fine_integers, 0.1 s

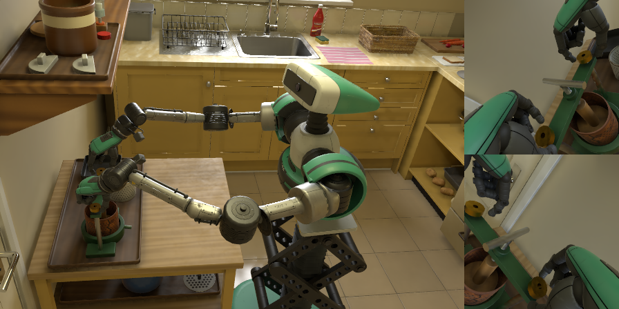R 716 -79 203, 12 4 -99, 92 36 13, 23, tips 15 20 124, 15 73 126, 7 44 74, -10 40 66, -22 39 60. L 711 99 206, 10 -7 -99, -82 55 -12, 22, tips 17 -22 124, 15 -74 125, 7 -44 74, -10 -40 66, -21 -39 60. Base. Camera 491 1120 1078, -14 -82 -56, -99 12 8
71579,-7947,20332,17275,25256,1575,2324,1454,2030,12424,1484,7328,12565,659,4380,7376,-991,4034,6585,-2161,3947,5962,71125,9937,20572,-14504,27148,-1658,2228,1679,-2154,12436,1523,-7365,12514,668,-4399,7424,-988,-4036,6605,-2137,-3857,5967,0,0,0

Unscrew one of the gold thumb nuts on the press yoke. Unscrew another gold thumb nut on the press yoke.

71532,-7840,20377,17264,25251,1567,2320,1460,2020,12423,1469,7350,12566,656,4379,7384,-995,4027,6585,-2141,3949,5968,71009,10240,20701,-14207,27297,-1714,2311,1479,-2054,12436,1479,-7310,12487,665,-4402,7428,-991,-4040,6605,-2115,-3855,5975,3,31,2
